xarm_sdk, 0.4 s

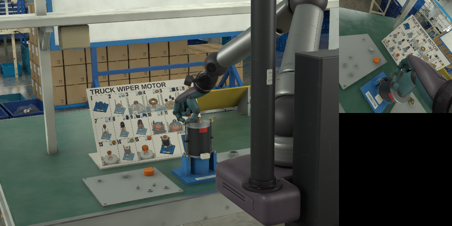R 564 61 179, 1 1 -100, 90 43 1, 0, tips 18 36 105, 18 57 107, 7 43 70, -10 40 63, -21 40 56. Base. Camera -1074 770 662, 90 -36 -24, -38 -93 -3
arm.set_servo_cartesian([563.7, 60.9, 178.6, 179.5, -0.1, 115.6])
arm.set_gripper_position(0)
arm.move_thumb(18.5, 36.2, 105.5)
arm.move_index(18.5, 57.5, 107.1)
arm.move_middle(6.6, 43.5, 70.5)
arm.move_ring(-9.5, 40.2, 62.8)
arm.move_little(-20.8, 39.8, 56.3)
base.move(0.0, 0.0, 0.0)

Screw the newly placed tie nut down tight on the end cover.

arm.set_servo_cartesian([562.0, 61.0, 178.4, 179.2, 0.3, 79.8])
arm.set_gripper_position(4)
arm.move_thumb(20.5, 56.8, 92.2)
arm.move_index(23.5, 36.4, 92.9)
arm.move_middle(6.6, 43.5, 65.3)
arm.move_ring(-9.5, 40.2, 58.0)
arm.move_little(-21.0, 40.4, 53.1)
base.move(0.0, -0.1, 0.0)
